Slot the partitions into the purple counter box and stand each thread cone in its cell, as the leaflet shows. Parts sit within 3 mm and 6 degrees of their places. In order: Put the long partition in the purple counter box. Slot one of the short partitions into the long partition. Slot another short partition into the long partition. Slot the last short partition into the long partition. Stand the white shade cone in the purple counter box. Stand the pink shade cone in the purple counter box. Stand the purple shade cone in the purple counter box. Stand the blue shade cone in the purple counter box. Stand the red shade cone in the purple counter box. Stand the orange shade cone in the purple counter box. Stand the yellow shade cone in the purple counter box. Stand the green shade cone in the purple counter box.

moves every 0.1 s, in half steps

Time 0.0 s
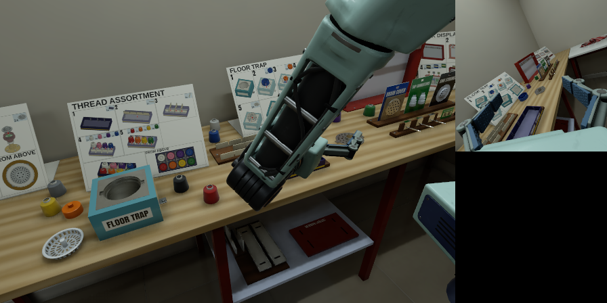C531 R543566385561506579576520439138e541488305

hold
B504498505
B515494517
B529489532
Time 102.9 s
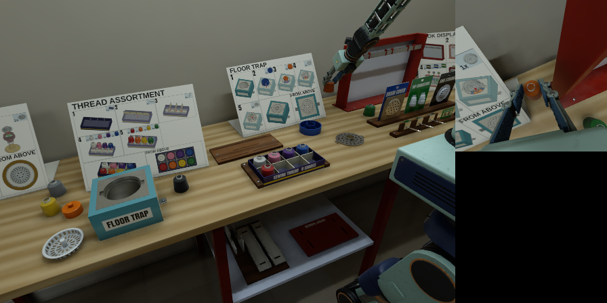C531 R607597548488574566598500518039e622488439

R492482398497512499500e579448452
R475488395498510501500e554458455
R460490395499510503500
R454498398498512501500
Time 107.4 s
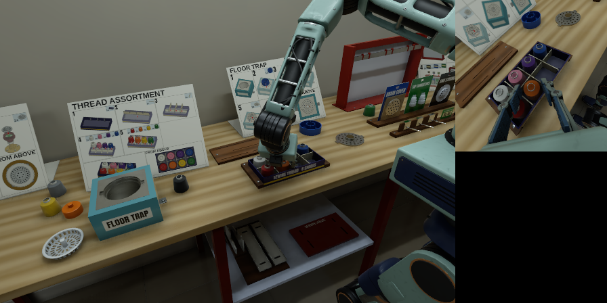C531 R530620427522575563594500467050e559503422

hold
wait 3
R500478500e510490502
R500454500
R500438500
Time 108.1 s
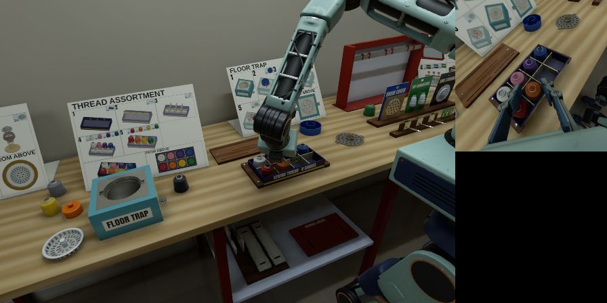C531 R529616427522574563595500467050e561500422

R500432500
R500440500
R500456500e518474496
R500478500
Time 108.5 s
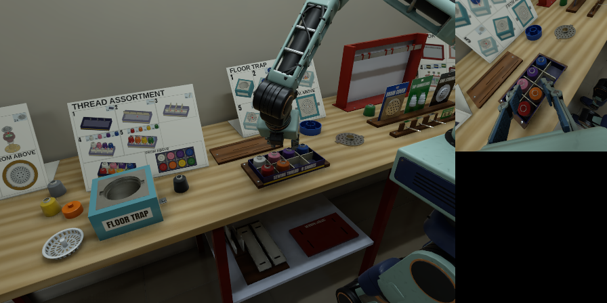C531 R529602427522575563595500467050e567490420

R501492502
hold
R500500500
hold
B500502500
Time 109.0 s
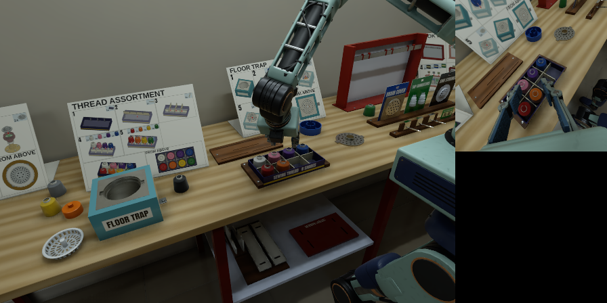C531 R530601427522575563594500467050e567490420

B499504500
B498508500
B497511500
B496515500
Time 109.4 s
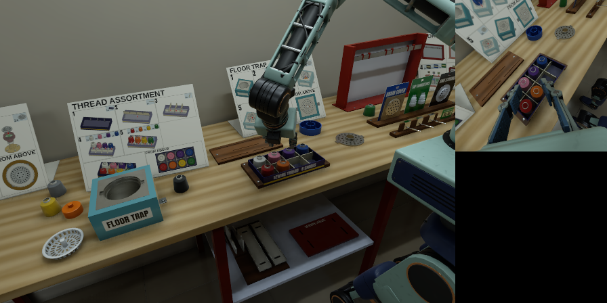C531 R527601425522575563594500467050e565490418

B495517500
B494520500
B494523500
B493526500
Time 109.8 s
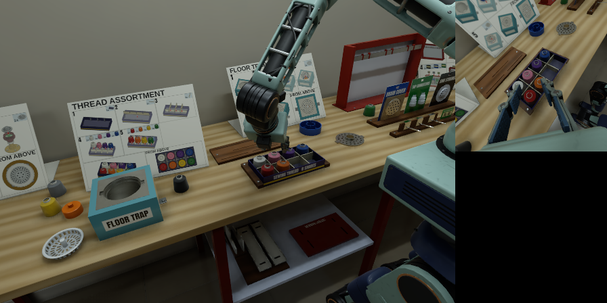C531 R520601420522575563594500467050e558490413

B492528500
B492530500
B492532500
B491534500
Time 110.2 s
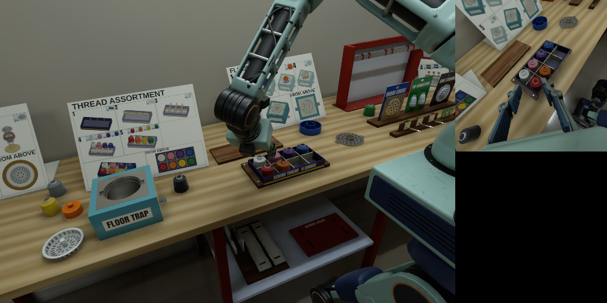C531 R510601413522575563594500467050e546490405

B490535500
B490536500
B490538500
B489538500
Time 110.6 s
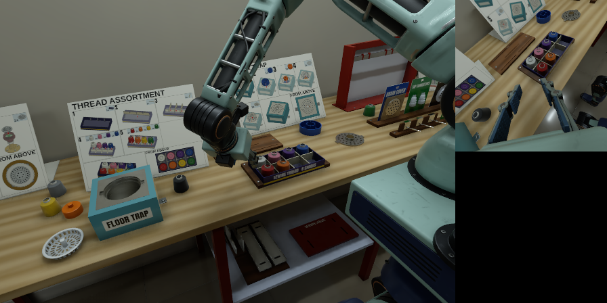C531 R495601403522575563594500467050e533490395

B489539500
B489539500
B490539500
B490538500
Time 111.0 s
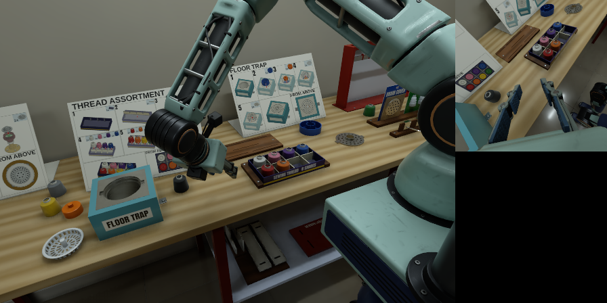C531 R481601392522574563594500467050e519490385

B490538500
B490537500
B490537500
B490535500
